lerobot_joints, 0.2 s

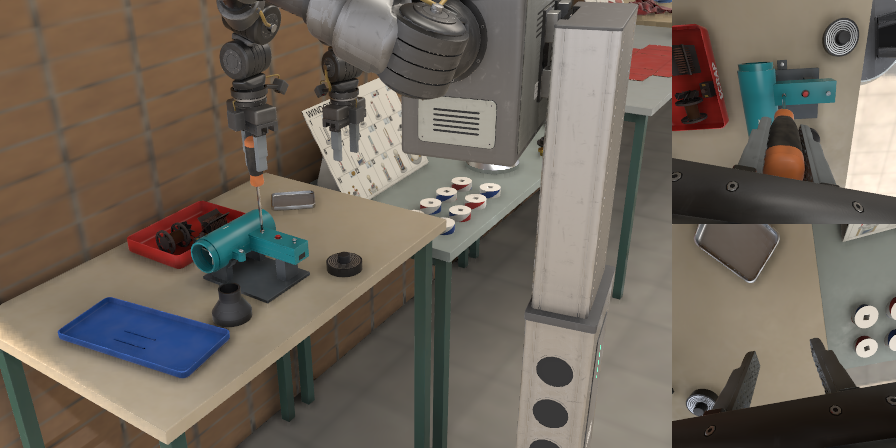R joints 89 44 -114 107 -66 -7 -18, 469 -320 151, 0 0 -100, -19 -98 0, 56. L joints 111 -4 -128 95 -48 17 -108, 499 22 248, 0 -1 -100, -89 45 0, 29. Torso joints 885. Base. Camera -276 1201 791, 41 -80 -44, -90 -44 -4
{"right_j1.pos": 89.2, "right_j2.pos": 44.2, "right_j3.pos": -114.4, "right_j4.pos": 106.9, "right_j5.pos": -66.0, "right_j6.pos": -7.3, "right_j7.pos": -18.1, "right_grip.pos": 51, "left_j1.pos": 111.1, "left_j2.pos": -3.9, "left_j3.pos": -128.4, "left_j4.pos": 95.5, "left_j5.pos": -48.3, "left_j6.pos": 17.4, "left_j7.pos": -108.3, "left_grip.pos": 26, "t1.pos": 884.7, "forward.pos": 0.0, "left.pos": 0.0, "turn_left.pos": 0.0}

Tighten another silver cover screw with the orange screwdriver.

{"right_j1.pos": 89.2, "right_j2.pos": 44.2, "right_j3.pos": -114.4, "right_j4.pos": 106.8, "right_j5.pos": -66.0, "right_j6.pos": -7.2, "right_j7.pos": -18.2, "right_grip.pos": 51, "left_j1.pos": 110.9, "left_j2.pos": -3.9, "left_j3.pos": -128.7, "left_j4.pos": 95.4, "left_j5.pos": -48.1, "left_j6.pos": 17.5, "left_j7.pos": -139.4, "left_grip.pos": 0, "t1.pos": 884.5, "forward.pos": 0.0, "left.pos": 0.0, "turn_left.pos": 0.0}
